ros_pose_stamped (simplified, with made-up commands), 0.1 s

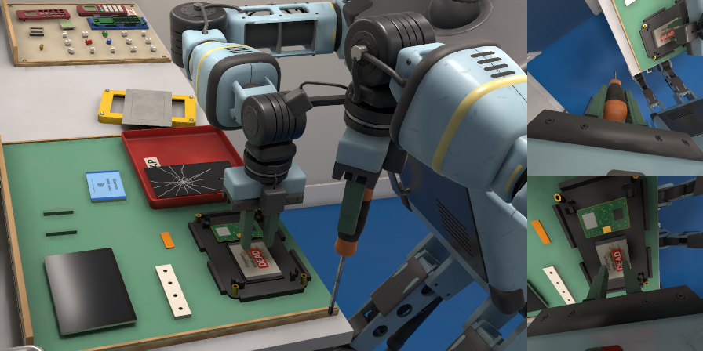R 378 11 60, -2 0 -100, -100 -1 2, 26. L 361 220 248, 0 -1 -100, -64 -77 1, 29. Base. Camera 758 813 708, -36 -78 -52, -93 35 13
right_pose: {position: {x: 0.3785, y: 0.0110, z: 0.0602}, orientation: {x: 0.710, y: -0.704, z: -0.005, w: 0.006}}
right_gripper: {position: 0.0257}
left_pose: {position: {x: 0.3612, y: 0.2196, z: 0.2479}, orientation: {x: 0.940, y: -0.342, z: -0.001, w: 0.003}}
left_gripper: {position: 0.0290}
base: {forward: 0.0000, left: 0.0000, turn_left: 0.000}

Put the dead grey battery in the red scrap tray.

right_pose: {position: {x: 0.3785, y: 0.0110, z: 0.0527}, orientation: {x: 0.710, y: -0.704, z: -0.006, w: 0.006}}
right_gripper: {position: 0.0657}
left_pose: {position: {x: 0.3611, y: 0.2197, z: 0.2481}, orientation: {x: 0.940, y: -0.342, z: -0.001, w: 0.004}}
left_gripper: {position: 0.0001}
base: {forward: -0.0001, left: 0.0001, turn_left: 0.000}
